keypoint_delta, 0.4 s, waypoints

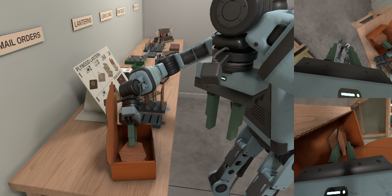R -56 478 593, 5 69 -73, -17 -71 -68, 22. L 140 232 334, 1 100 -1, -61 1 79, 36. Base. Camera 549, 0 45 89, 100 1 0

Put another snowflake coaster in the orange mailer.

R500500500504514514497486487 L500500500
